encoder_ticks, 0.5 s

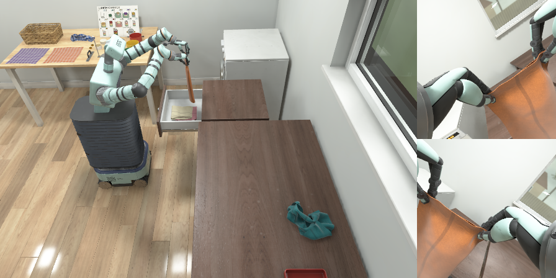R joints 122 56 -62 89 93 -88 92, 655 -64 1152, 33 26 -91, 94 0 34, 0, tips 14 34 105, 20 44 106, 3 41 105. L joints 114 52 -48 89 90 -98 92, 655 70 1151, 33 -26 -91, -94 0 -34, 0, tips 11 -30 105, 14 -41 105, 4 -41 106. Torso joints 121. Base. Camera 756 -1841 2169, 1 72 -70, 100 -4 -3
3436,2691,1345,3061,3101,1052,3097,0,14,34,105,20,44,106,3,41,105,3345,2639,1499,3059,3067,937,3097,0,11,-30,105,14,-41,105,4,-41,106,121,0,0,2048

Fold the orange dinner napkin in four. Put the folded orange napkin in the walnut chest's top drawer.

3435,2691,1346,3061,3101,1053,3096,0,14,51,99,17,32,101,4,36,103,3346,2637,1499,3058,3066,937,3097,1,14,-47,99,16,-31,101,4,-36,103,121,-1,36,2048
